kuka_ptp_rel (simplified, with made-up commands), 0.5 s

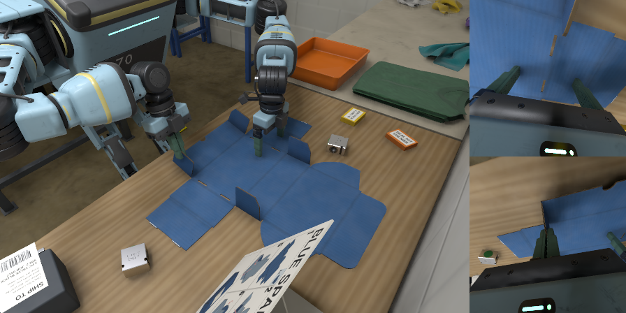R joints 114 39 -94 126 -112 86 -92, 440 -133 77, 27 -1 -96, 0 100 -1, 2. L joints 111 23 -96 81 -95 80 -120, 560 108 15, 1 0 -100, 0 100 0, 105. Torso joints 389. Base. Camera 937 -479 595, -49 55 -68, 77 64 -4

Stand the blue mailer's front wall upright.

R: PTP_REL {A1 -0.36, A2 -5.03, A3 3.46, A4 -21.09, A5 20.74, A6 4.01, A7 -17.28}
R: GRIP(0.0)
L: GRIP(105.5)
